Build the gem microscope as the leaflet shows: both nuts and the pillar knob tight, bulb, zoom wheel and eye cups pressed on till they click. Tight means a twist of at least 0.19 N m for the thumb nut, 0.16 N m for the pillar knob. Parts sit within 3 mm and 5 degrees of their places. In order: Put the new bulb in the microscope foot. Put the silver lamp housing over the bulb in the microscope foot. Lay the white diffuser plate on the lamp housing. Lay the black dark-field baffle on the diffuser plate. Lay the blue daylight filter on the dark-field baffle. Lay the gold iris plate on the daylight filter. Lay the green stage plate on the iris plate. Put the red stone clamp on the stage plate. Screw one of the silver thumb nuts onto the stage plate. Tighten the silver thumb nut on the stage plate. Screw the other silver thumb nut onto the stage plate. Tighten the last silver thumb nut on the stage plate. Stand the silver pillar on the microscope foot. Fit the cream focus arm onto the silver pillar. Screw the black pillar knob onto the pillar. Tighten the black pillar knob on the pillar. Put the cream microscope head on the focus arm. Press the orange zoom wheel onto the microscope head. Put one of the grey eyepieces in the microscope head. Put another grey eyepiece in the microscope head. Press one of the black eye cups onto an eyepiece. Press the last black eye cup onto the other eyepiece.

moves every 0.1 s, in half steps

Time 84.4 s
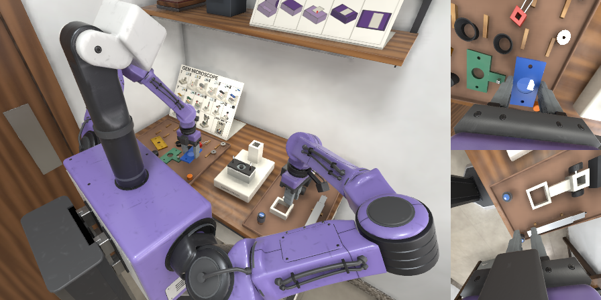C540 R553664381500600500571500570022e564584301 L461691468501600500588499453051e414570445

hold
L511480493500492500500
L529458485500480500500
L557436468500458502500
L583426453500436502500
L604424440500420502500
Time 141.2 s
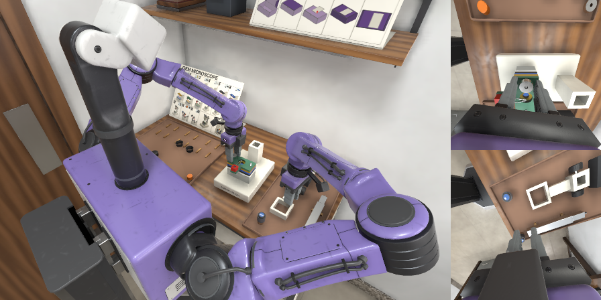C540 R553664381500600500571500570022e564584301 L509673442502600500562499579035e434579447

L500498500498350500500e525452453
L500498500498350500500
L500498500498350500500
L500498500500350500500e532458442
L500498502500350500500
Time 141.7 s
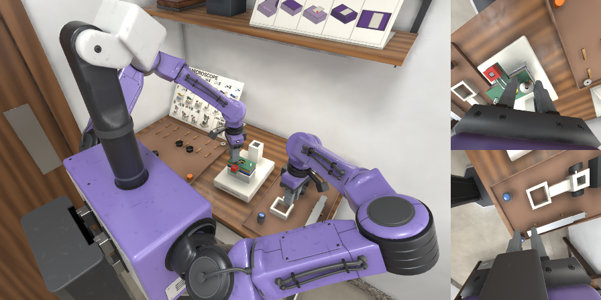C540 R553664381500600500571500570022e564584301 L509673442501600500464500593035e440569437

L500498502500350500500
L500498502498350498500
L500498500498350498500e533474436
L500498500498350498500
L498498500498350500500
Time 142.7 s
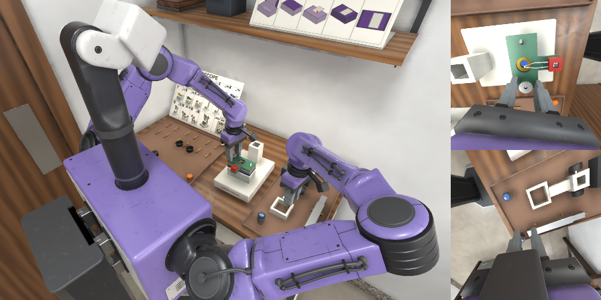C540 R553664381500600500571500570022e563584301 L509673442501600500427501432035e453562412

L500500500502596500500e475502545
L500500500502630500500
L500500500500642500500
L500500500500644500500
L500500500500644500493
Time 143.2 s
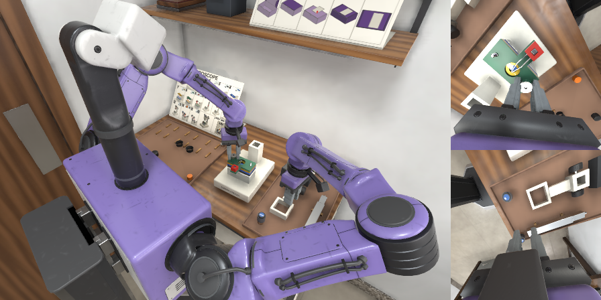C540 R553664381500600500571500570022e564584301 L509672442501600501400501504023e448563422

L500500500502644500500e465524566
L502500500502644500504
L502500500502644500500
L502500500502644500500e467538564
L502500500502644500500
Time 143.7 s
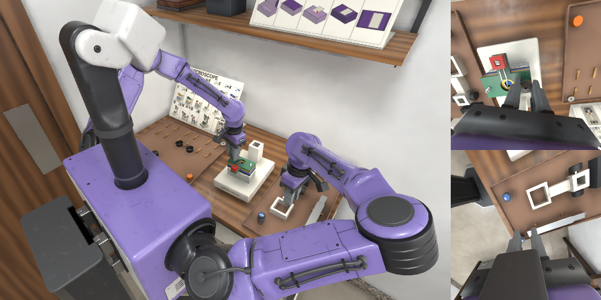C540 R553664381500600500571500570022e564584301 L508673442501600501448500585023e441568435

L502500500502644500500
L504500500502644500500e470548556
L504500498502644500500
L504500498502644500500
L504500498502644500500e477550545
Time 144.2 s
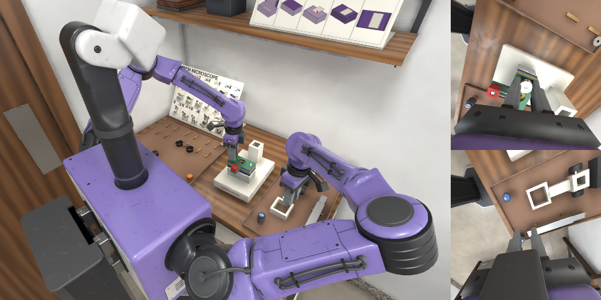C540 R553664381500600500571500570022e564584301 L508673443502600501534499594023e435577445

L504500498502644500500
L504500498502644500500
L502500496500644500500e483550532
L502500496500644500500
L502500496500644500500
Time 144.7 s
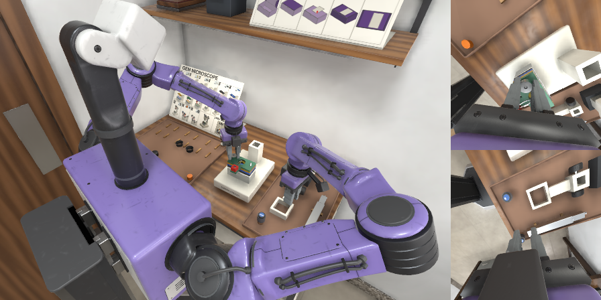C540 R553664381500600500571500570022e564584301 L509673443501600500597498524023e431586452

L502500496500644500500e486546524
L502500496502644500500
L502500496502644500500e490550521
L502500496502644500500
L500500496500644500500
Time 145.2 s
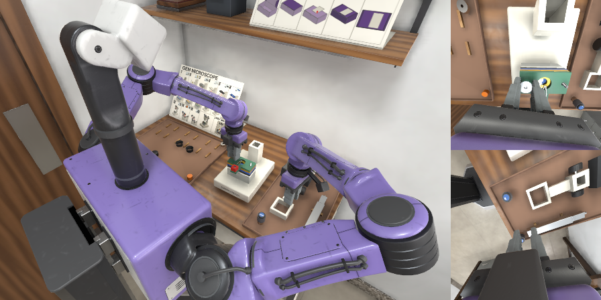C540 R553664381500600500572500570022e564584301 L509673443501600500566499425023e428595457

L500500496500644500500
L500500496502644500500e491542513
L500500496502638500500
L500500498502600500500
L500500498500558500500
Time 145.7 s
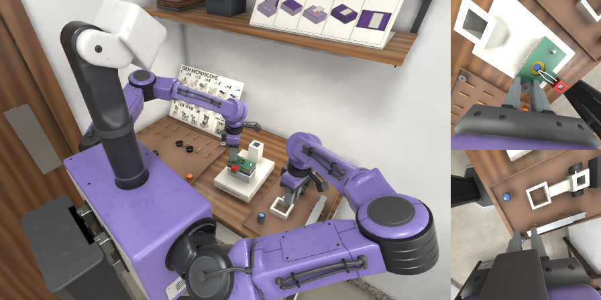C540 R553664381500600500572500570022e564584301 L509673443501600500479500402023e427602459

hold
hold
hold
hold
L500500498500456500514
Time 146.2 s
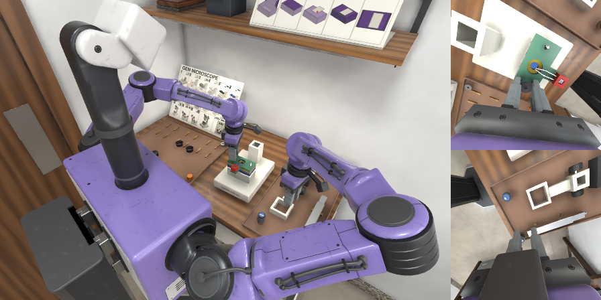C540 R553664381500600500571500570022e564584301 L509673442501600500469500405023e427603459

L500500498500412500512e505476493
L500498498500376500500
L500500500498362500500e505464489
L500498500498358500500
L498500500498356500500e505464487
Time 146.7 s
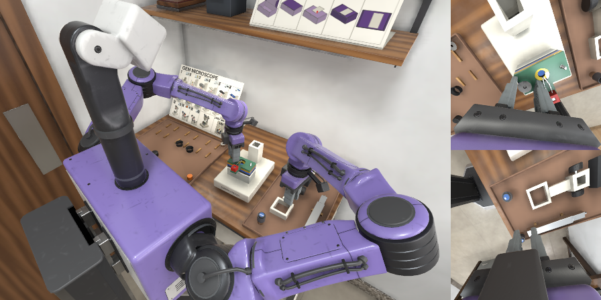C540 R553664381500600500571500570022e564584301 L509673442501600500533500405035e428597457

L500498502498356500500
L500500500498356500500
L500500500500356500500e508460483
L500500500500356500500
L500500500498356500500
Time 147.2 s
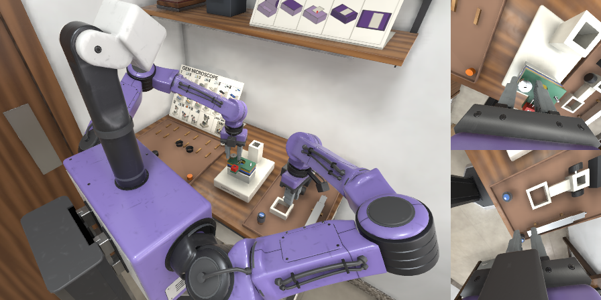C540 R553664381500600500571500570022e563584301 L509673442502600500599498485035e430589454

L500498500498356500500
L500498500498356500500e515454470
L500498502500356500500
L498500500500356500500
L498500500498356500500e520454462
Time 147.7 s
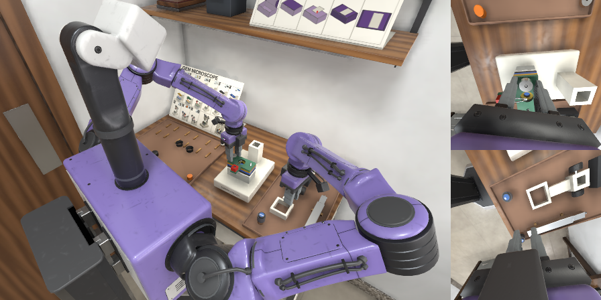C540 R553664381500600500571500570022e563584301 L509673442502600501567499574035e433580448

L500500500498356498500
L500498500498356498500
L500498502498356500500e527456451
L500498502498356500500
L500498502498356500500e530462446
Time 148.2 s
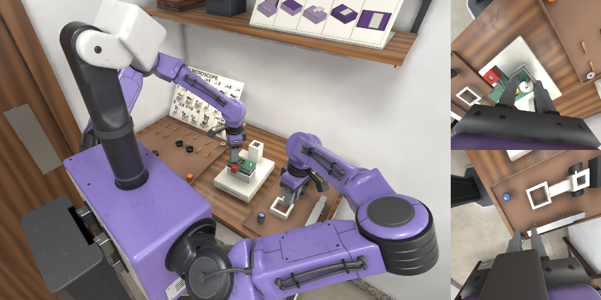C540 R553664381500600500571500570022e563584301 L509673442502600500475500597035e439571439

L500500500498356500500
L498500500498356500500
L498500500500356500500e533472438
L500498500500356500500
L500498500500356500500
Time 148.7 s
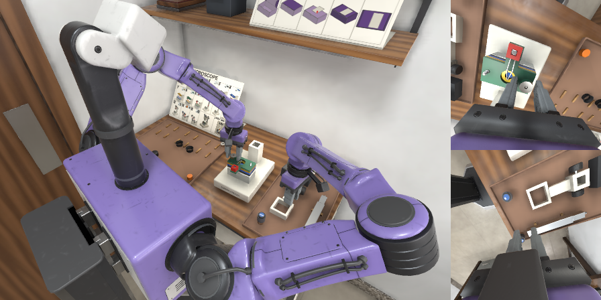C540 R553664381500600500571500570022e563584301 L509673442501600501405501532035e445564427

L500498502498356498500
L500500502498356498500e532488440
L500500502498356498500
L500500500498370500500
L500498500500444500500
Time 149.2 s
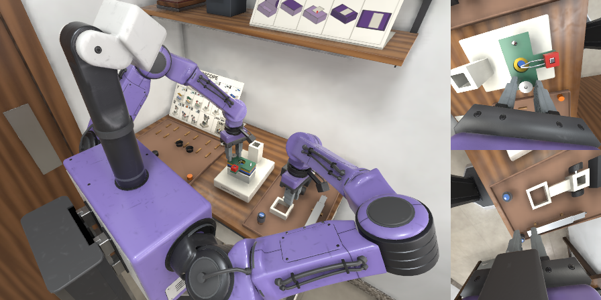C540 R553664381500600500571500570022e563584301 L509673442501600500420501439035e452562414

L500500500502530500482
L500500500502598500500e477504545
L498502500502630500500
L498500502500640502500
L500500502502644502500
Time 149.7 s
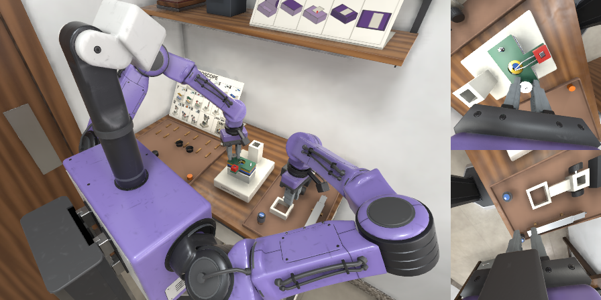C540 R553664381500600500571500570022e564584301 L509673442501600501403501474024e449562420

L500500502502644500492e463522568
L500500502502644500500
L502500502500644500504
L502500502500644500500
L502500502500644500500e465538566
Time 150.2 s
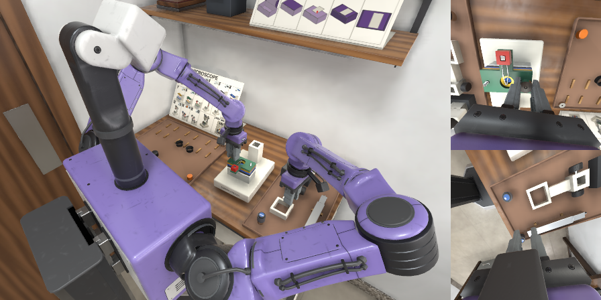C540 R553664381500600500571500570022e563584301 L508673442501600501432500574023e442567433

L504500500502644500500
L504500500502644500500e468546560
L504500500502644500500
L504500500502644500500
L504500498502644500500e475550547
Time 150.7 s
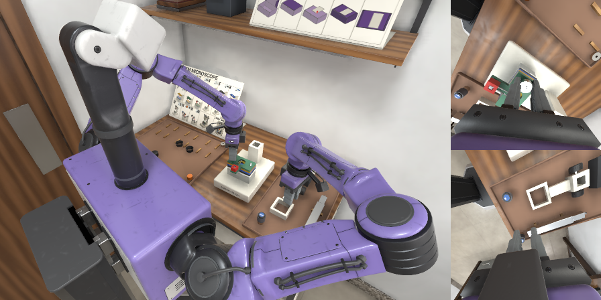C540 R553664381500600500571500570022e564584301 L508673443501600501524499597023e435575444

L504500498502644500500
L504500498500644500500
L504500496500644500500e480550536
L504500496500644500500
L504500496500644500500
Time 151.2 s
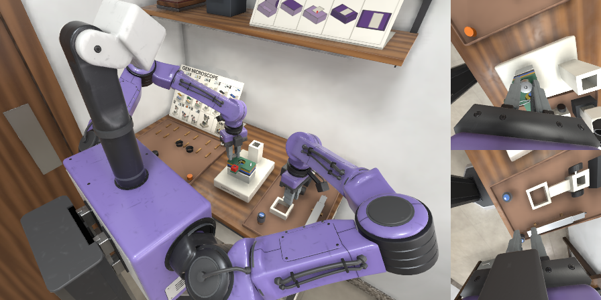C540 R553664381500600500571500570022e564584301 L508673443501600501594499533023e431585451

L502500496500644500500e485548526
L502500496500644500500
L501500494500644500500
L501500494500644500500e490546519
L500500496500644500500
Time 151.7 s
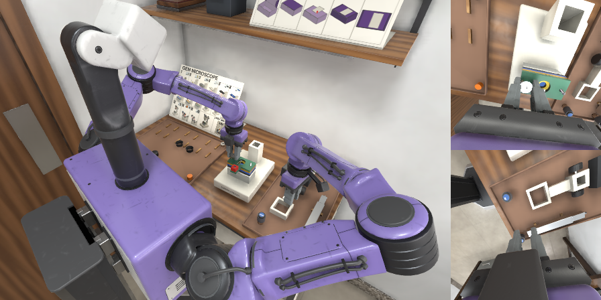C540 R553664381500600500572500570022e563584301 L509673443501600500580499440023e429593456

L500500496500644500500
L500500496502644500500e492544515
L500500496502644500500
L500500496502638500500
L500500498500602500500
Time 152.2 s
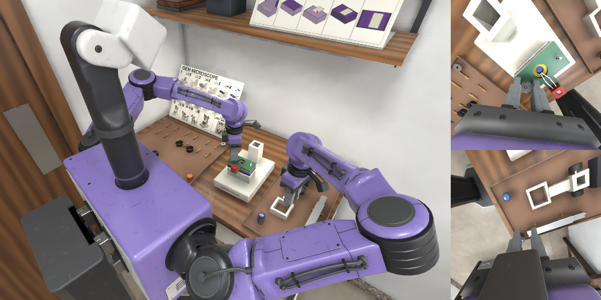C540 R553664381500600500572500570022e564584301 L509673443501600500494500400023e428602459

hold
L498500498500524500500
hold
hold
hold
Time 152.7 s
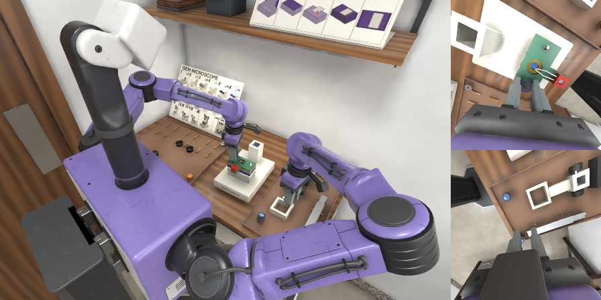C540 R554664381500600500571500570022e564584301 L509673442501600500469500405023e427603459

L498500498500456500515
L498500498500412500512e502482496
L500498498500376500500
L500498500498362500500
L502498500498358500500e507460487
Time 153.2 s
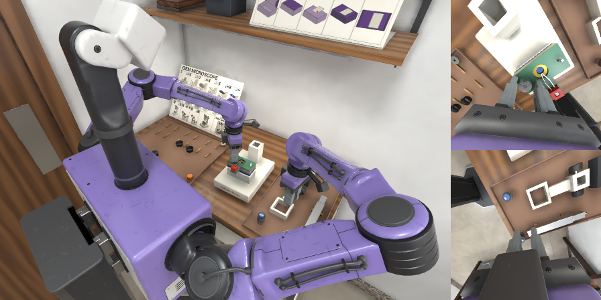C540 R553664381500600500571500570022e564584301 L509673442501600500523500403035e428599458

L500500500498356500500
L500500500498356500500e506462485
L500500502500356500500
L500500500500356500500e508460483
L500498502500356500500
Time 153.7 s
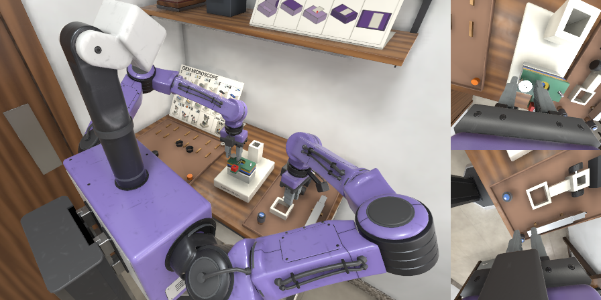C540 R553664381500600500571500570022e563584301 L509673442501600500590499456035e429591455

L500498500498356500500
L500498500498354500500e511454475
L500500500498354500500
L498500500498356500500
L498500500500356500500e518454466
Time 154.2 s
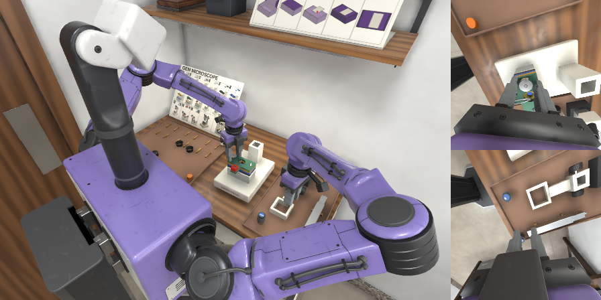C540 R553664381500600500571500570022e564584301 L509673442502600500586499552035e432582450

L498498500500356500500
L500498500500356500500
L500498502498356498500
L500500502498356498500e525456453
L500500502498356498500
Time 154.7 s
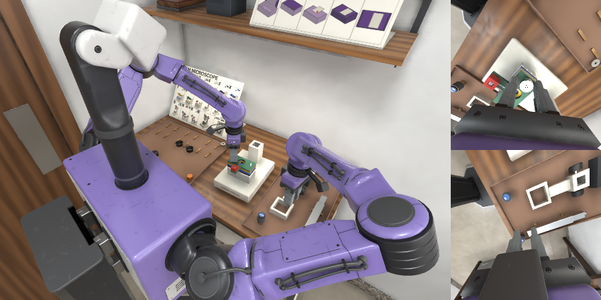C540 R553664381500600500571500570022e563584301 L509673442502600501494499600035e437572441

L500500500498356500500
L500498500498356500500e532464442
L500498500498356500500
L500498500498356500500
L500500502498356500500
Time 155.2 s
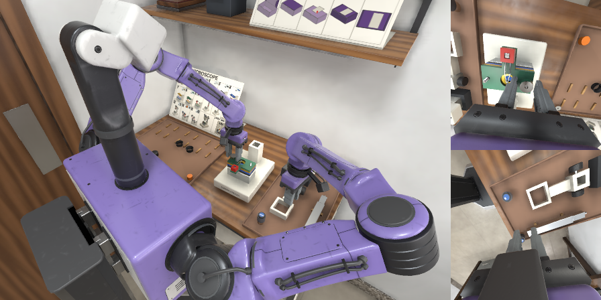C540 R553664381500600500571500570022e564584301 L509673442501600500413501550035e444565430

L500500502500356500500e533478438
L500498502500356500500
L500498500500356500500
L500498500498356498500
L500500500498370498500
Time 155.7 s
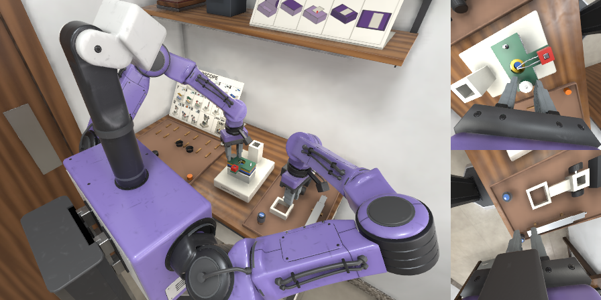C540 R553664381500600500571500570022e564584301 L509673442501600500411501455035e451562417

L500500500500444498500
L498500500500530500482e492502515
L498500500502598500500
L498500502502630502500
L498500502502640500500e465514566
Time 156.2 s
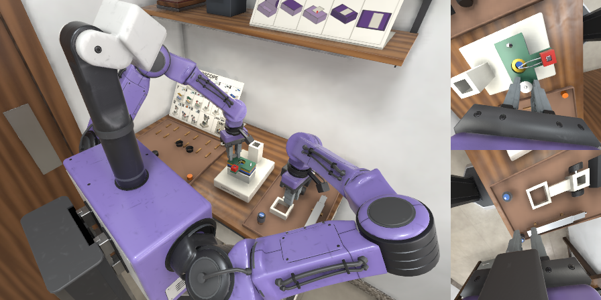C540 R553664381500600500572500570022e564584301 L509673442501600501406501465025e450562418

L500500502502644500500
L500500500500644500500
L500500500502644500500
L502500500502644500500e465530566
L502500500502644500500
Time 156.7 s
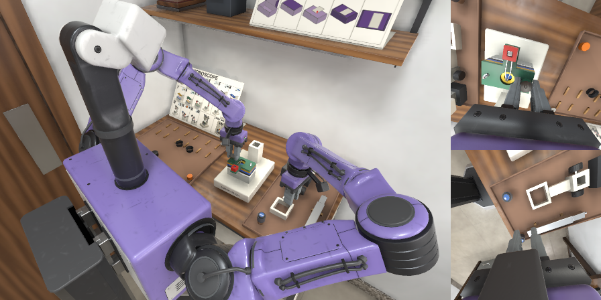C540 R553664381500600500571500570022e564584301 L509673442501600501414501550023e443566431

L502500500502644500500
L502500500502644500500e467544562
L502500500502644500500
L502500500502644500500
L502500498502644500500e473550549
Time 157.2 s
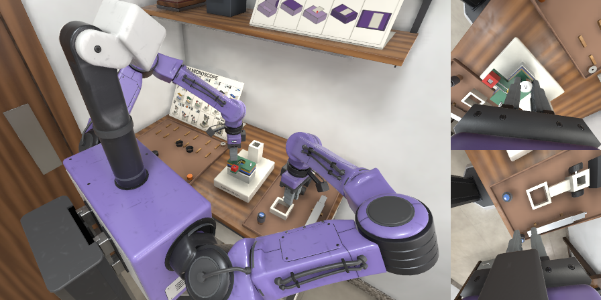C540 R553664381500600500571500570022e564584301 L508673443502600501505499600023e436574442

L502500498502644500500
L502500498502644500500
L502500498502644500500e480550538
L502500498502644500500
L502500498502644500500
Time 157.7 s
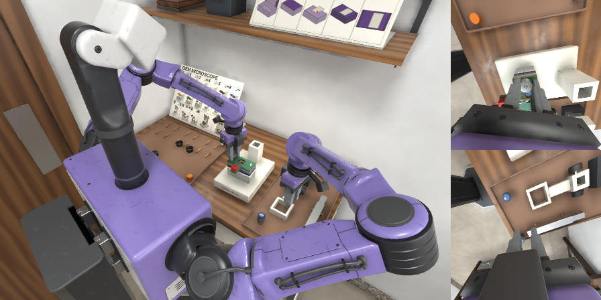C540 R553664381500600500571500570022e564584301 L508673443502600500586498551023e432583451

L502500496502644500500e485548528
L502500496502644500500
L502500496500644500500
L502500496500644500500e490548521
L502500496500644500500
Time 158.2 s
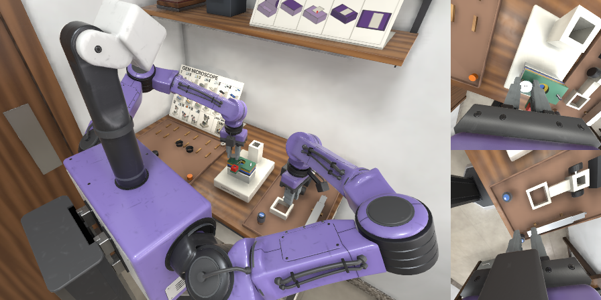C540 R553664381500600500571500570022e564584301 L509673443501600500590499456023e429592455

L502500496502644500500
L500500496502644500500e494544515
L500500496502644500500
L500500498502644500500
L500500498502638500500
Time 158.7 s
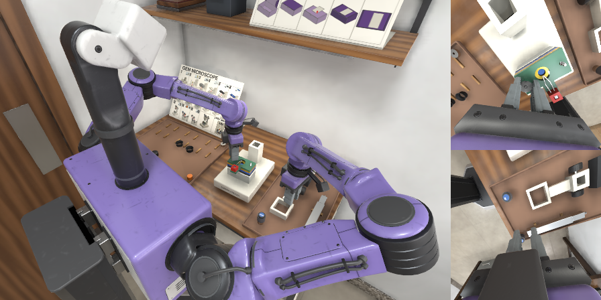C540 R553664381500600500571500570022e564584301 L509673443501600500514500401023e427600458

L500500498502602500500e499528506
hold
hold
hold
L500500498500504500500
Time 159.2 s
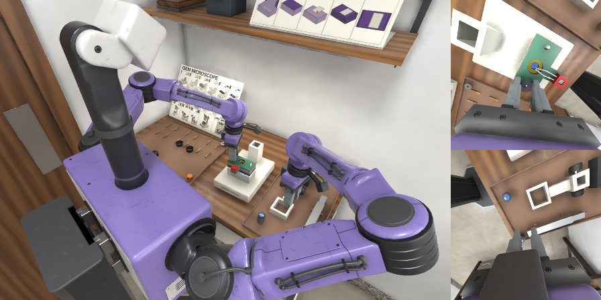C540 R553664381500600500571500570022e564584301 L509673443501600500470501404023e427604459

hold
hold
L500500498498460500515
L500500498498418500512
L500498500498384500500e505468491
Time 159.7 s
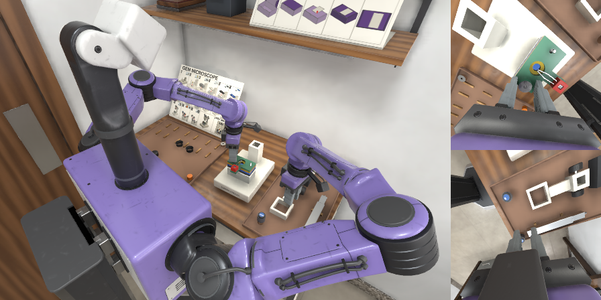C540 R553664381500600500571500570022e564584301 L509673442501600500486500401035e427602459

L500498500498370500500
L500498500498366500500e503470492
L500500500498364500500
L500500500500364500500
L500500502500364500500e506462485
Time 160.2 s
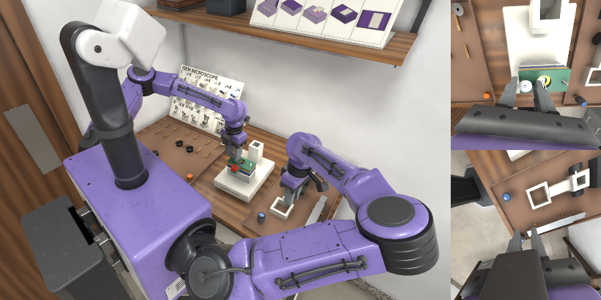C540 R553664381500600500571500570022e563584301 L509673442502600500576499434035e428596457

L500498500500364500500
L500498500498364500500
L500498500498362500500e510458481
L498500500498362500500
L498500502498364500500
